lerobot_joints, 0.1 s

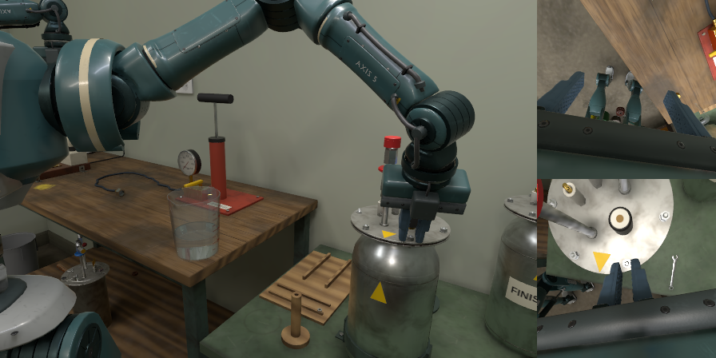R joints 0 123 -127 85 -117 -66 50, -63 -695 982, 38 -14 -91, -37 -93 -1, 14. L joints 118 12 -97 72 -63 98 -120, 484 27 1175, 0 0 -100, 0 -100 0, 110. Torso joints 415. Base. Camera -554 -408 1231, 95 -11 -29, -11 -99 0
{"right_j1.pos": -0.1, "right_j2.pos": 122.8, "right_j3.pos": -127.3, "right_j4.pos": 84.6, "right_j5.pos": -117.2, "right_j6.pos": -66.3, "right_j7.pos": 50.0, "right_grip.pos": 13, "left_j1.pos": 118.4, "left_j2.pos": 12.2, "left_j3.pos": -97.0, "left_j4.pos": 72.4, "left_j5.pos": -63.3, "left_j6.pos": 97.7, "left_j7.pos": -119.7, "left_grip.pos": 100, "t1.pos": 415.2, "forward.pos": 0.0, "left.pos": 0.0, "turn_left.pos": 0.0}

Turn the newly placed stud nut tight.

{"right_j1.pos": -1.2, "right_j2.pos": 122.3, "right_j3.pos": -125.6, "right_j4.pos": 83.0, "right_j5.pos": -117.4, "right_j6.pos": -66.2, "right_j7.pos": 52.1, "right_grip.pos": 13, "left_j1.pos": 118.3, "left_j2.pos": 12.1, "left_j3.pos": -97.0, "left_j4.pos": 72.1, "left_j5.pos": -63.4, "left_j6.pos": 97.7, "left_j7.pos": -119.8, "left_grip.pos": 100, "t1.pos": 415.3, "forward.pos": -0.3, "left.pos": 0.2, "turn_left.pos": 0.0}
